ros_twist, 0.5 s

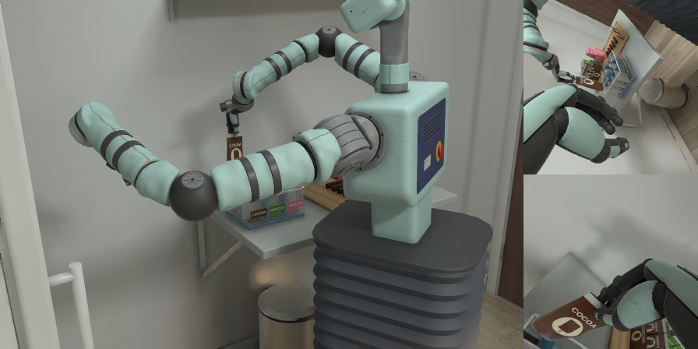R 552 -144 266, 4 -9 -100, 81 -58 8, 0, tips 13 32 104, 21 43 105, 6 44 106. L 508 341 280, 33 -16 -93, 23 97 -8, 13, tips 12 -27 104, 21 -53 105, 5 -52 105. Base. Camera -366 1197 701, 49 -80 -33, -86 -52 -2

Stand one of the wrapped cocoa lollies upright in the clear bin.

right_twist: {linear: {x: 0.000, y: -0.003, z: -0.137}, angular: {x: -0.03, y: 0.01, z: -0.07}}
right_gripper: {position: 0.000}
right_thumb: {thumb_x: 0.000, thumb_y: 0.000, thumb_z: 0.000}
right_index: {index_x: 0.000, index_y: 0.000, index_z: 0.000}
right_middle: {middle_x: 0.000, middle_y: 0.000, middle_z: 0.000}
left_twist: {linear: {x: 0.000, y: 0.000, z: 0.000}, angular: {x: 0.00, y: 0.00, z: 0.00}}
left_gripper: {position: 0.014}
left_thumb: {thumb_x: 0.000, thumb_y: 0.000, thumb_z: 0.000}
left_index: {index_x: 0.000, index_y: 0.000, index_z: 0.000}
left_middle: {middle_x: 0.000, middle_y: 0.000, middle_z: 0.000}
cmd_vel: {linear: {x: 0.000, y: 0.000}, angular: {z: 0.000}}
